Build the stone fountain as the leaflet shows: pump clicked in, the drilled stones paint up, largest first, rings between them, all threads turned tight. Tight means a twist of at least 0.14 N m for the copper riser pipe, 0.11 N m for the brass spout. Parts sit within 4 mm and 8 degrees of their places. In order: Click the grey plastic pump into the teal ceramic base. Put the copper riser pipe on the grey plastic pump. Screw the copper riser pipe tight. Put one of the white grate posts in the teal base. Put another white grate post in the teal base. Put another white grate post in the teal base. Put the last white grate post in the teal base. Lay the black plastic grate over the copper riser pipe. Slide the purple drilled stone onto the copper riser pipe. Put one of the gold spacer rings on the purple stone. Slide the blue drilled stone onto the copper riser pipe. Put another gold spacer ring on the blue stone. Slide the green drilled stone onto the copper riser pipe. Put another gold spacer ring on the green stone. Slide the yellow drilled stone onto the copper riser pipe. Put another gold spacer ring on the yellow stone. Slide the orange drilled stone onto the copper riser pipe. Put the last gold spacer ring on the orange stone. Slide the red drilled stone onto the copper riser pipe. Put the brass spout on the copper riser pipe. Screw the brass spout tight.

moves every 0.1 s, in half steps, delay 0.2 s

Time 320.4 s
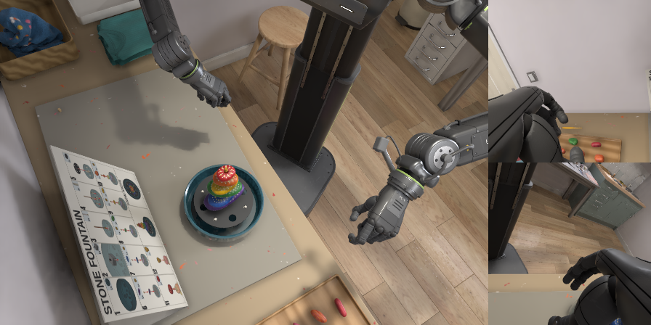C562 R490713417495600504600505493043t512512604i520567605m505567605r492534555l482533550e452650481 L563670305450585486530533590020t513484591i514438591m505463562r491466556l482467550e661631362

R454566653493432503500
R456566653494428501500
R456566653494424499500
R456566653496420497500
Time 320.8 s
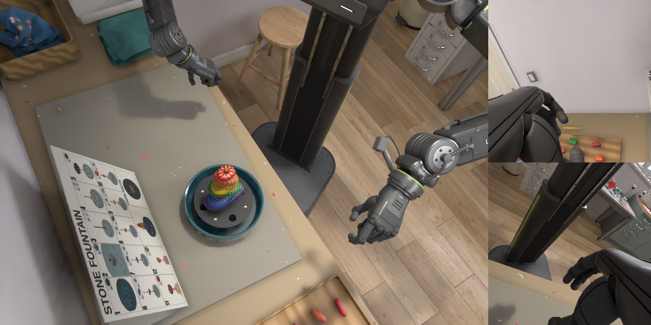C562 R484722438494600498597507524043t512512604i520567605m505567605r492534555l482533550e452645495 L562670305450585486530533590020t513484591i514438591m505463562r491466556l482467550e661631362

R456564651499416496500
R453562647503412496500
R448558640505412497500
R445558628506414499500
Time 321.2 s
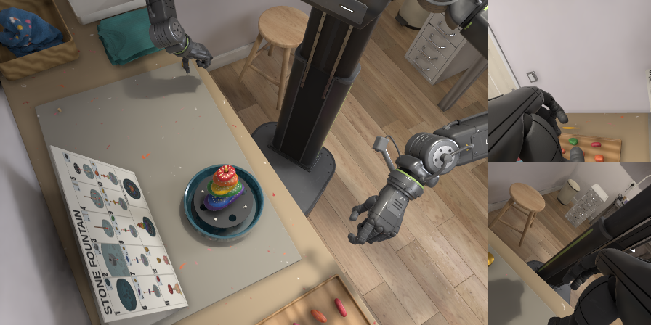C562 R477733461497600494577506564043t512512604i520567605m505567605r492534555l482533550e453642503 L562670306450585486530533590020t513484591i514438591m505463562r491466556l482467550e661631362

R446556611508418499500
R460554583510430499500
R472548555510446501500
R486534528
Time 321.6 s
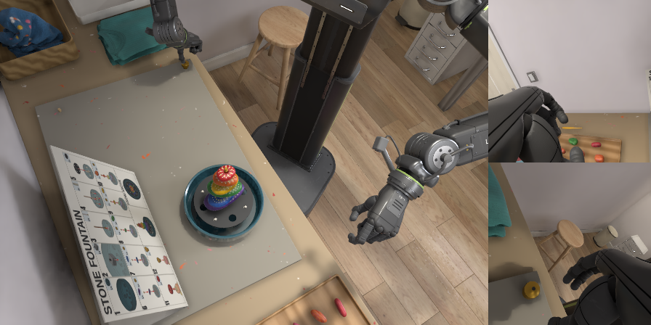C562 R469742479501600497542502591043t513512604i520567605m505567605r492534555l482533550e454642505 L562670306450585486530533590020t513484591i514438591m505463562r491466556l482467550e661631362

R492518513504482503500
hold
hold
hold
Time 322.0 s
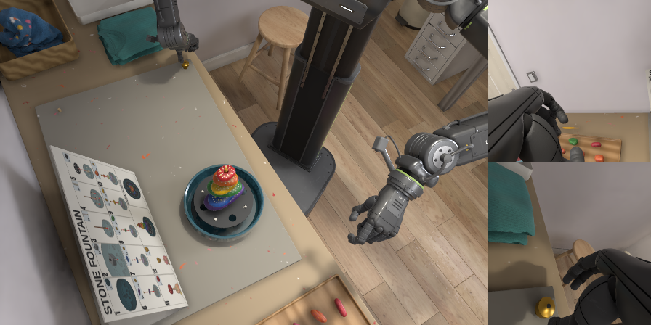C562 R467746483501600500528500596043t512512604i520567605m505567605r492534555l482533550e455645504 L562670305450585486530533590020t513484591i514438591m505463562r491466556l482467550e661631362

hold
hold
hold
R502500500
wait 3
R502512500e497506490
R500524500
